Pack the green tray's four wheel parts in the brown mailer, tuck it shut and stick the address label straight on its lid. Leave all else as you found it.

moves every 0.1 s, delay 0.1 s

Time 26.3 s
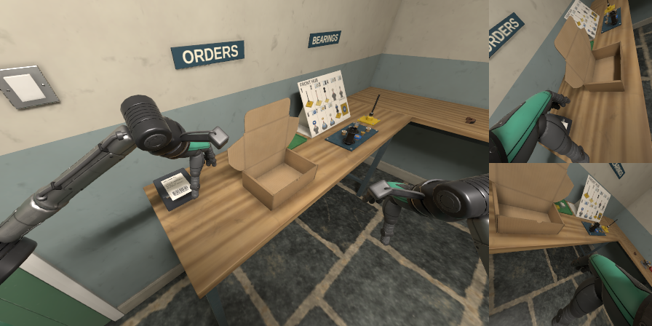C538 R575594312500600500521500598096t515488623i521606624m504606625r487607622l472604602e587597223 L471575332500600501479501402096t515512623i521394624m504394625r488393622l472396602e395566278 E511531

hold
E495509
E485530
E474552
E471559
E478545
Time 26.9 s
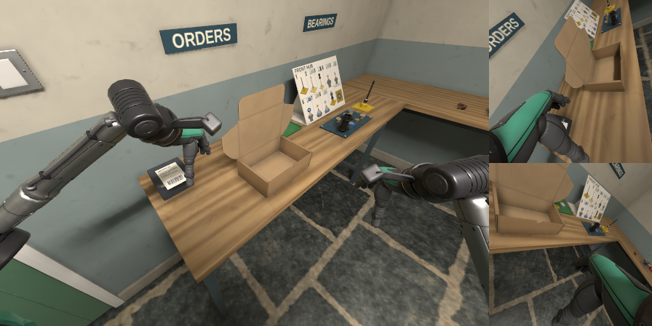C545 R570591319500600500515500599096t515488623i521606624m504606625r487607622l472604602e586594230 L464572332500600501485501401096t515512623i521394624m504394625r488393622l472396602e392563274 E508538

hold
hold
hold
hold
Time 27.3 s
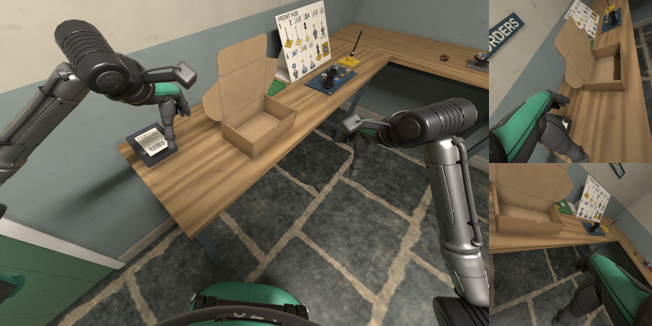C552 R564588325500600500509500600096t515488623i521606624m504606625r487607622l472604602e586591237 L458569331500600501491501400096t515512623i521394624m504394625r488393622l472396602e389560269 E505545

hold
hold
R507496499 L490500504
R514493499 L479499508
R516491499 L472499510
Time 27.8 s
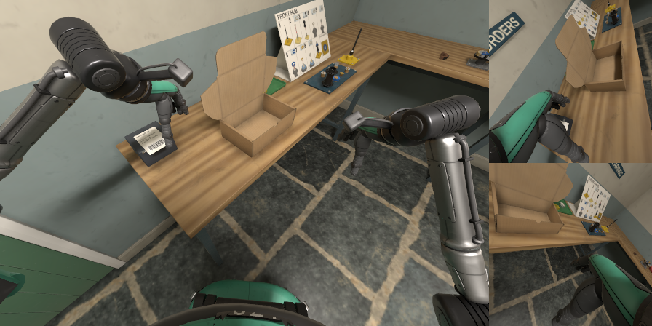C552 R567587324500600500509500600096t515488623i521606624m504606625r487607622l472604602e587590237 L454569333500600500491500400096t515512623i521394624m504394625r488393622l472396602e387559267 E505545

R515492499 L471500510
R516492498 L472500510
R516492498 L475499509
R510495499 L484499506
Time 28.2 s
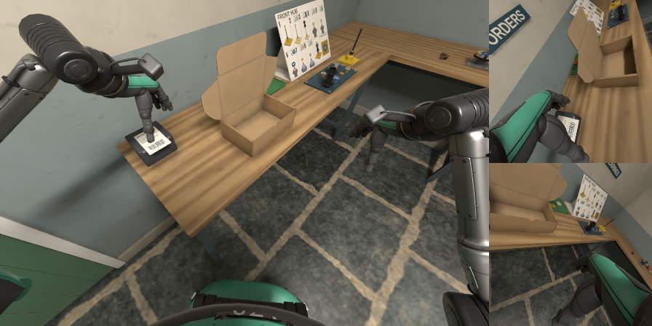C552 R573583324500600500509500600096t515488623i521606624m504606625r487607622l472604602e589589236 L443569337500600500491500400096t515512623i521394624m504394625r488393622l472396602e382555261 E505545

R504498500
hold
hold
R500499500
B501497503
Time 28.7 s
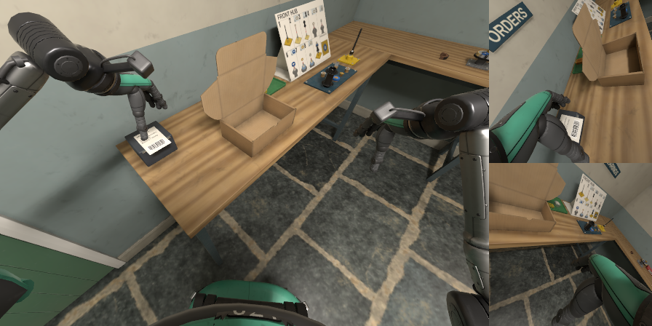C552 R574583324500600500509500600096t515488623i521606624m504606625r487607622l472604602e590589237 L441569338500600500491500400096t515512623i521394624m504394625r488393622l472396602e381555260 E505545

B504492508
B507485515
B510479522
B513472528
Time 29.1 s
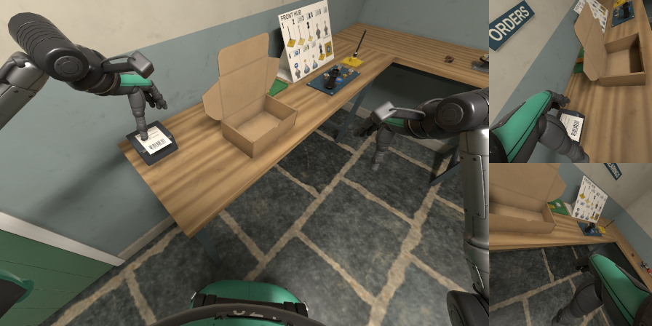C552 R574583324500600500509500600096t515488623i521606624m504606625r487607622l472604602e590589237 L441569338500600501491501400096t515512623i521394624m504394625r488393622l472396602e382555261 E504545

B516467534
B519462539
B521457545
B524452549
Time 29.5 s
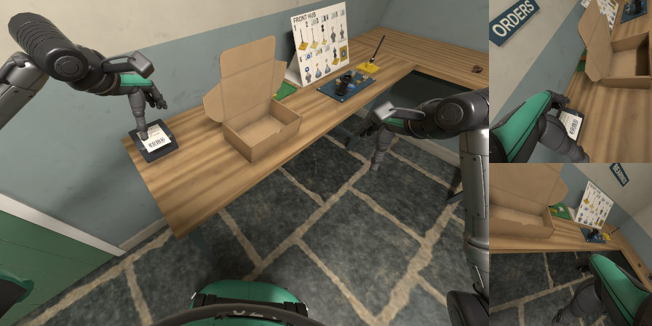C552 R574583324500600500509500600096t515488623i521606624m504606625r487607622l472604602e590589237 L441569338500600501491501400096t515512623i521394624m504394625r488393622l472396602e381555261 E505545

B526448554
B529444558
B530440562
B532437565
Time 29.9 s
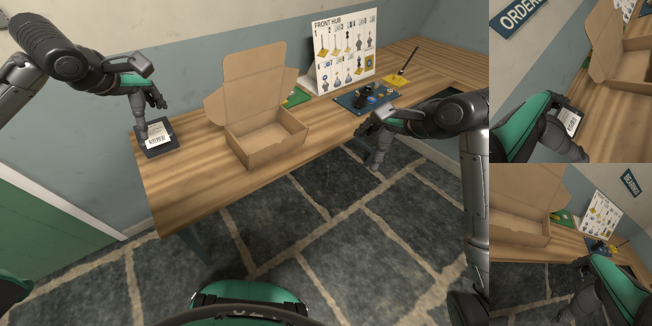C552 R574583324500600500509500600096t515488623i521606624m504606625r487607622l472604602e590589237 L441569338500600501491501400096t515512623i521394624m504394625r488393622l472396602e381555261 E505545

B534435568
B535433570
B536432571
B536432572
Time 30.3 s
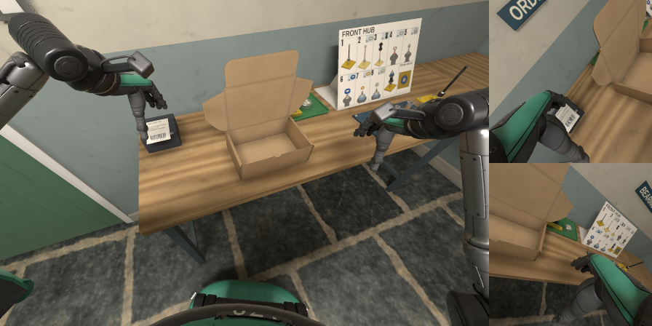C552 R574583324500600500509500600096t515488623i521606624m504606625r487607622l472604602e590589237 L441569338500600501491501400096t515512623i521394624m504394625r488393622l472396602e381555261 E505545

B536431572
B536431572
B536432571
B535434570
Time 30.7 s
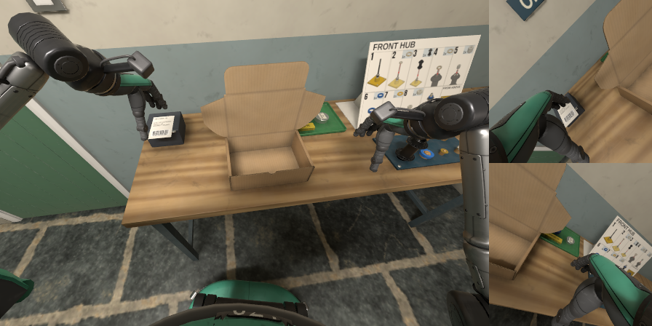C552 R574583324500600500509500600096t515488623i521606624m504606625r487607622l472604602e589589237 L441568338500600501491501400096t515512623i521394624m504394625r488393622l472396602e381555261 E505545

B533436567
B532438565
B530441561
B528444558
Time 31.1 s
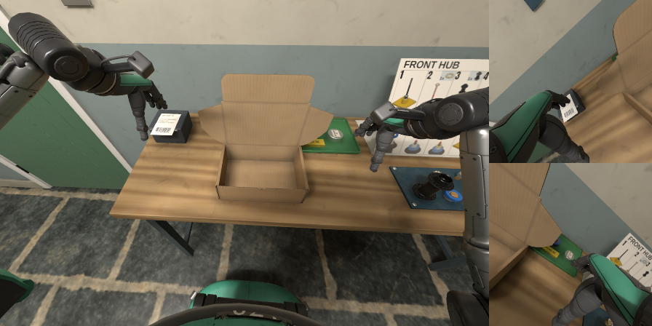C552 R574583324500600500509500600096t515488623i521606624m504606625r487607622l472604602e590589237 L441569338500600501491501400096t515512623i521394624m504394625r488393622l472396602e381555261 E505545

B526448553
B524453549
B521458544
B518463539
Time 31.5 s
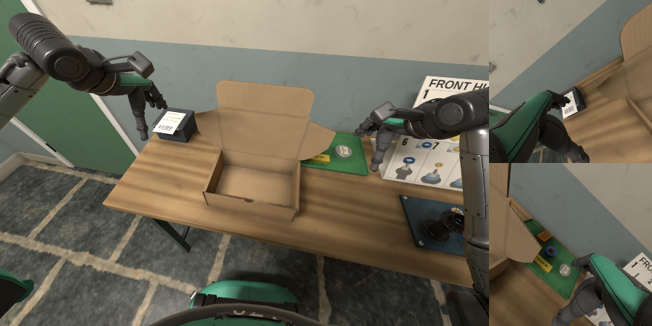C552 R574583324500600500509500600096t515488623i521606624m504606625r487607622l472604602e589589237 L441569338499600500491500400096t515512623i521394624m504394625r488393622l472396602e380555260 E505545

B515468533
B512474527
B509480521
B506486514
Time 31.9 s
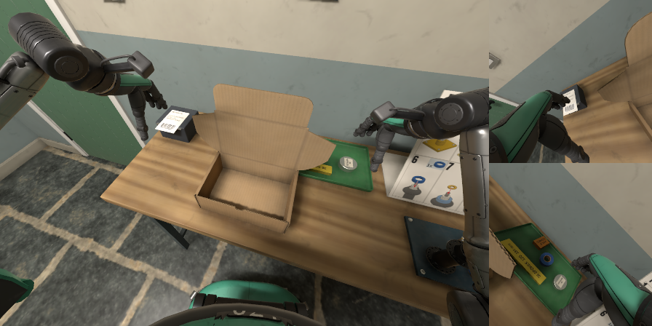C552 R574583324500600500509500600096t515488623i521606624m504606625r487607622l472604602e589589237 L441569338499600500491500400096t515512623i521394624m504394625r488393622l472396602e380555260 E505545

B504492507
hold
hold
hold
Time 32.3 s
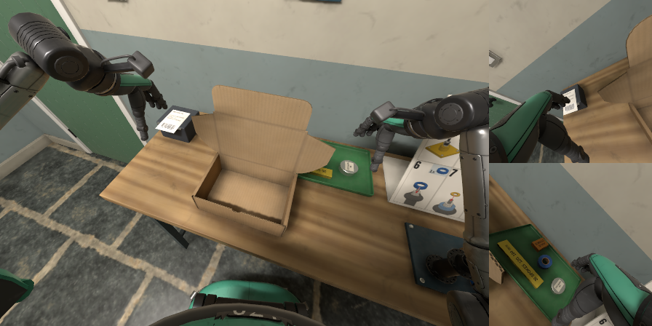C552 R574583324500600500509500600096t515488623i521606624m504606625r487607622l472604602e590589237 L441569338500600500491500400096t515512623i521394624m504394625r488393622l472396602e381555260 E505545

hold
Li501500500r500508501l500501501
Li502500500m501500500r500538496l502520507
Li502500500m502500500r502562471l505552498
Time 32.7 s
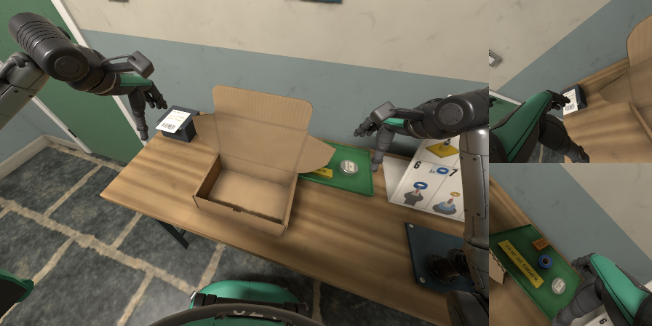C552 R574583324500600500509500600096t515488623i521606624m504606625r487607622l472604602e590589237 L441569338500600500491500400096t515512623i522395624m504394625r487409622l472402605e381555260 E505545

Lr502552450l507561471
Lr503524453l505539452
Ll502512465
Ll500499484
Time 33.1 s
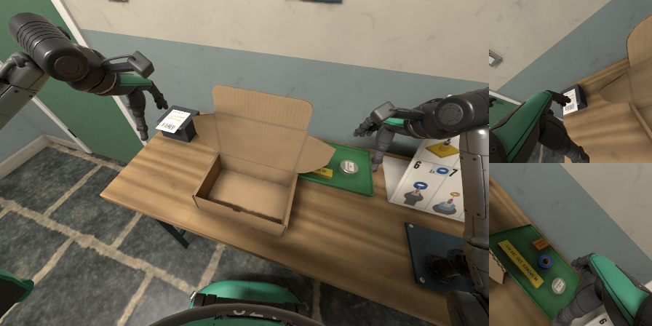C552 R574583324500600500509500600096t515488623i521606624m504606625r487607622l472604602e590589237 L441569338500600500491500400096t515512623i523394624m506394625r490460569l479462565e381555260 E505545

Lr500500498
Lr500500499l500499497
Ri501500500r500492501l500499501
Ri502500500m501500500r500462496l502480507
Rm502500500r502438471l505448498
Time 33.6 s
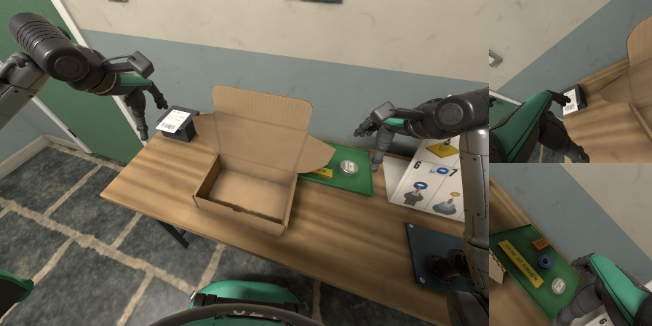C552 R574583324500600500509500600096t515488623i522605624m504606625r487600622l472603603e590589237 L441569338500600500491500400096t515512623i523394624m506394625r490460567l478461560e381555260 E505545

Ri502500500m502500500r502449450l507439471
Rr503477452l505461452
Rl502488465
Rr500500492l500501484
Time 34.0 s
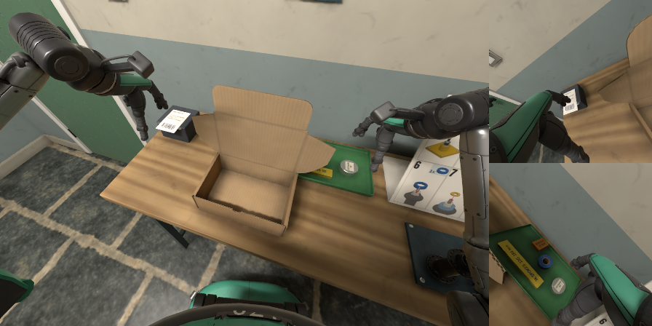C552 R574583324500600500509500600096t515488623i524605624m506606625r490540570l479537569e590589237 L441569338500600500491500400096t515512623i523394624m506394625r490460567l478461560e381555260 E505545

Rr500500498l501500497
R502505502500502499500t500505501i500491501m500494500l500501497
R504514507499505498500t500511501i500486501m500489500
R507523511498509497500t500511501i500487500m500488500
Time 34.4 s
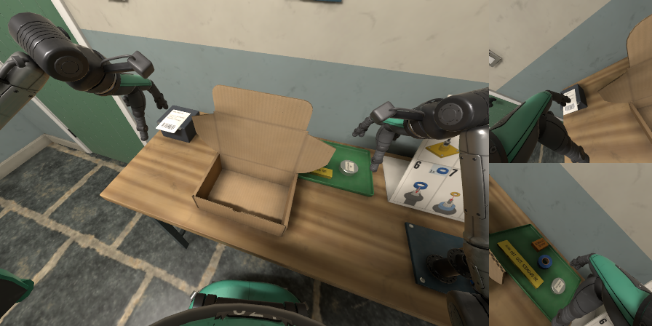C552 R575584324501600500511500599095t515491624i524599625m506603625r490540566l479539561e590589236 L441569338500600500491500400096t515512623i523394624m506394625r490460567l478461560e381555261 E505545

R509527514498512496500t500513500i500496500m500488500
R510528515499513495500t500505500i500496500m500495500
R510526516499515494500t500505500m500495500
R509523514499515494500t500509500i499494500m500496500r500500499l501500499
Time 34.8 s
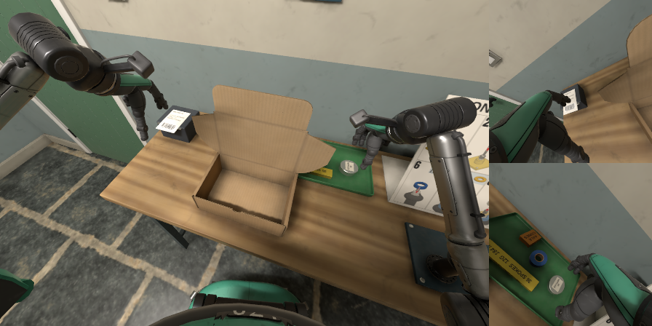C552 R579595330506600497527501596071t515504624i524589625m506590625r490540566l478539560e587590238 L441569338500600500491500400096t515512623i523394624m506394625r490460567l478461560e381555260 E505545

R508521512499514494500t500502500i500499500m500498500r500499500l501500500
R507518509499512495500
R505514507499510496500
R503512504500507498500t500499500
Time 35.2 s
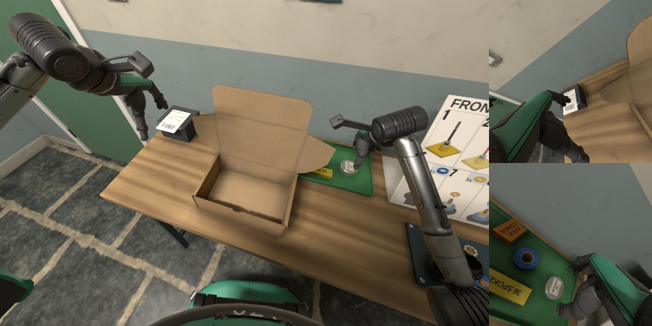C552 R582603335512599493546501589065t515507624i524587625m506587625r490540566l479539560e584590241 L441569338500600500491500400096t515512623i523394624m506394625r490460567l478461560e381555260 E505545

R502513502500504499500r500501500
R501512500500502499500
R500506500
hold
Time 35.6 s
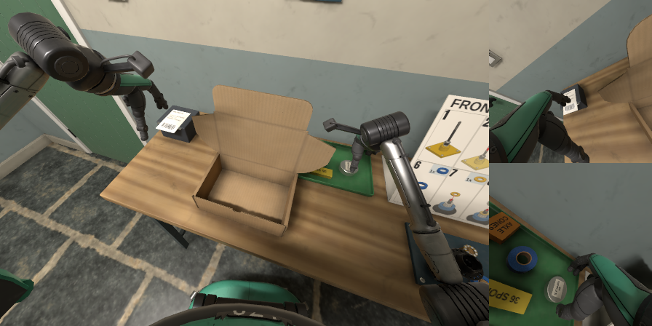C552 R583608336514599492550500586066t515506624i524587625m506588625r490540566l479539560e583591241 L441569338500600500491500400096t515512623i523394624m506394625r490460567l478461560e381555260 E505545

hold
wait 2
R499504499
R498509499
R498515499
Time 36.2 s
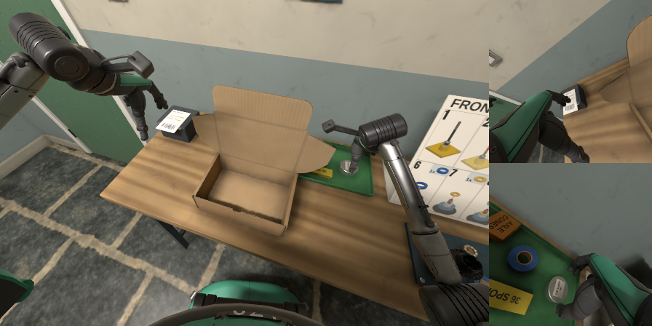C552 R582609335514599492550500586066t515506624i524587625m506588625r490540566l479539560e583591240 L441569338500600500491500400096t515512623i523394624m506394625r490460567l478461560e381555260 E505545

R499517499
R500517499
R500514499
R500509499
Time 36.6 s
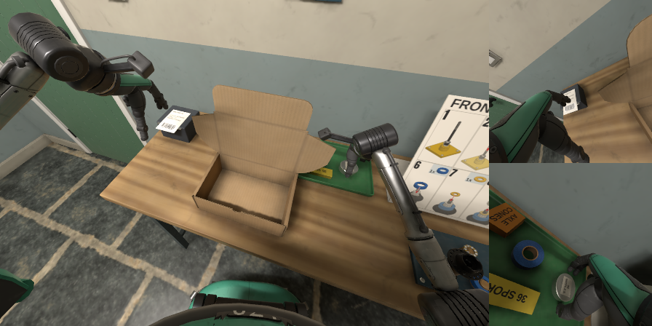C552 R582616335514599492550500586066t515506624i524587625m506588625r490540566l479539560e582593238 L441569338500600500491500400096t515512623i523394624m506394625r490460567l478461560e381555260 E505545

hold
hold
Rt500503500i500497500m500497500
Rt500508500i500492500m500492500
Rt500512500i500488500m500488500
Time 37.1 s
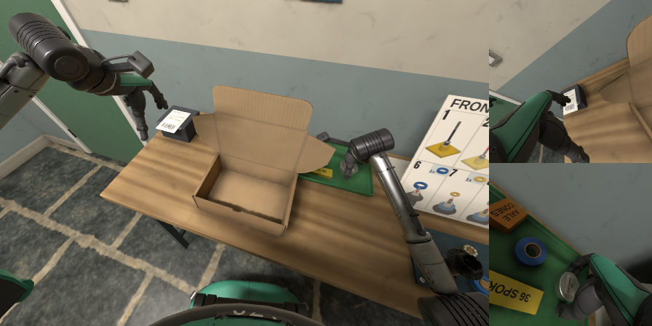C552 R582617335514599492550500586063t515508624i524586625m506586625r490540566l479539560e582593237 L441569338500600500491500400096t515512623i523394624m506394625r490460567l478461560e381555260 E505545

Rt500511500i500488500m500488500
Rt500501500i500497500m501500500
Rt500505500i499500500m500500499r500500499l500500499
Rt501511498i499498499m500497498r500500497l500500497
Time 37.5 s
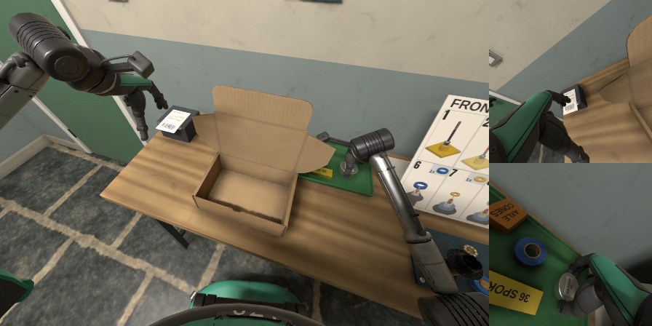C552 R582617335514599492550500586051t515513625i524578626m506579626r490540566l479539560e582593237 L441569338500600500491500400096t515512623i523394624m506394625r490460567l478461560e381555261 E505545

R500500500t501515498i499495499m500494498
R500499500t501513498r500500497l501500497
R500491500t501514498i500491499m500491498r500500497
R500483499m500492499r500500497l501500498
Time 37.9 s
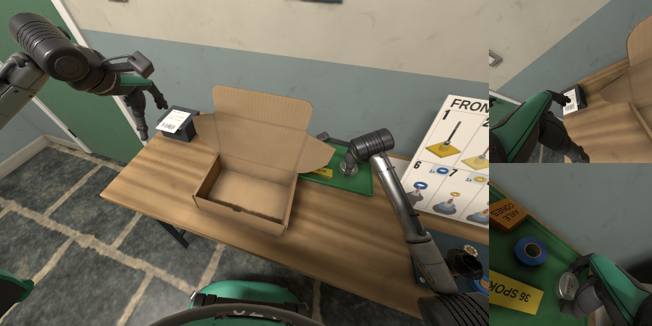C552 R582617335514599492550500586049t515515624i524579625m506579625r490540562l479539556e582593237 L441569338500600500491500400096t515512623i523394624m506394625r490460567l478461560e381555260 E505545

R499476496498499502500r500500497l500500498
R497474491496498503500r500500497l500500498
R495471486494496505500
R494471480493495507500r499501498l500501498
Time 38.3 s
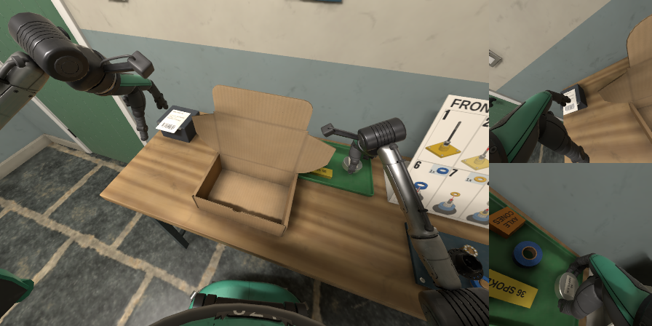C552 R581608332511599489549504587048t516515624i524579625m506578625r491540559l479539554e583591240 L441569338500600500491500400096t515512623i523394624m506394625r490460567l478461560e381555260 E505545

R492472473491494509500
R490473469489493511500
R490476468488492511500r500501499l500501499e508494504
R490478470489492511500e535479500
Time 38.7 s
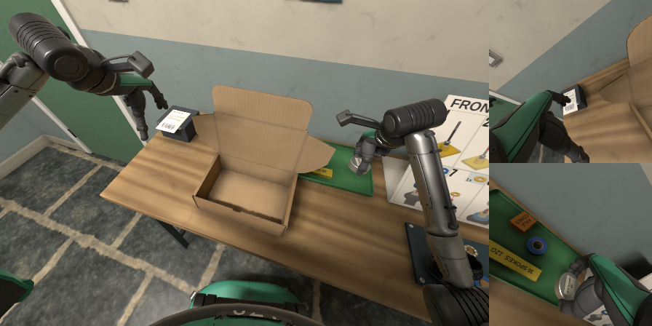C552 R577597321500597477539521590048t516515624i524579625m506578625r490541557l479541552e585590241 L441569338500600500491500400096t515512623i523394624m506394625r490460567l478461560e381555260 E505545

R490478470489493511500e556463495
R490477466487493511500r500501499e557455493
R489476464486492512500e544458492
R486477463487491512500e532465492
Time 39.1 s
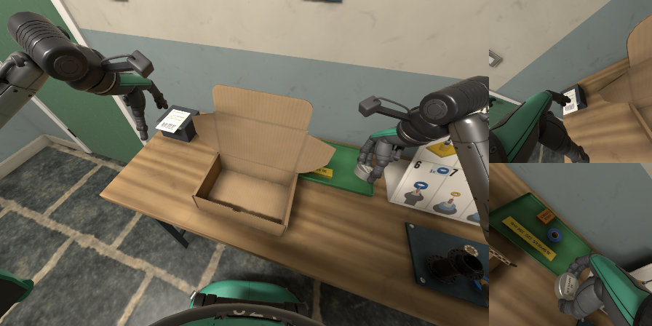C552 R572588307490592462525540589048t516515624i524579625m506578625r490542556l478541551e605575238 L441568338500600500491500400096t515512623i523394624m506394625r490460567l478461560e381555260 E505545

R482479466489490511500e523472493
R476484468491489509500e517477496
R469490471493487507500e514479500
R461496474496486504500e511480506
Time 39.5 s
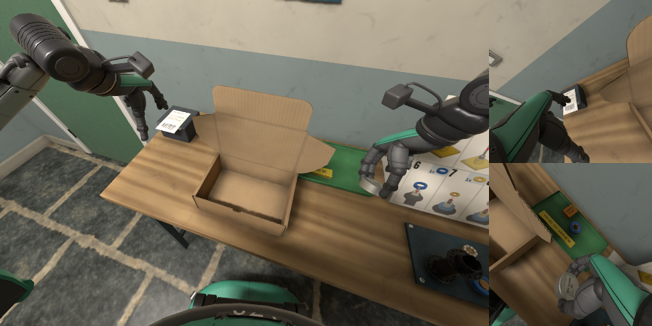C552 R564581293486584447506554584048t516515624i524579625m506578625r490542556l478541551e613565236 L441569338500600500491500400096t515512623i523394624m506394625r490460567l478461560e381555261 E505545

R455500477499485502500e506482513
R450504480502484500500e499487521
R450507485505485499500e493493527
R453508491507488498500e488497531
